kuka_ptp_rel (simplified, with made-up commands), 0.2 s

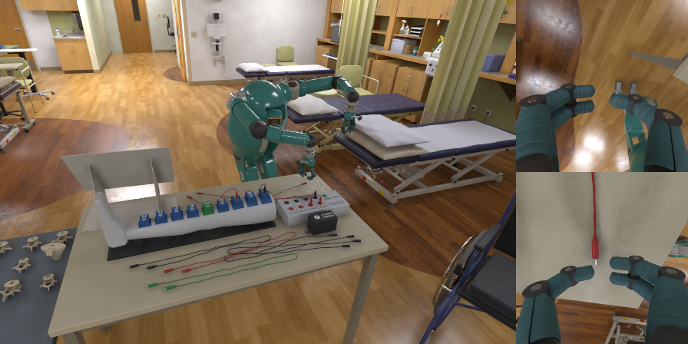R joints 85 39 -82 86 84 -76 -106, 481 -79 35, -2 0 -100, -99 14 2, 19, tips 0 -18 130, 12 17 131, -12 17 131. L joints 84 85 -70 107 -82 85 -49, 444 343 196, 0 0 -100, 1 -100 0, 18, tips 0 18 129, 12 -17 131, -12 -17 131. Torso joints 472. Base. Camera 1408 -1298 912, -65 59 -49, 66 75 2

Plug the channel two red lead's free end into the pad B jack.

R: PTP_REL {A1 -0.21, A2 -0.20, A3 -0.12, A4 -0.23, A5 -0.21, A6 0.19, A7 -0.03}
R: GRIP(18.8)
L: PTP_REL {A1 -0.05, A2 0.03, A3 -0.01, A4 -0.11, A5 0.02, A6 -0.05, A7 -0.14}
L: GRIP(18.5)
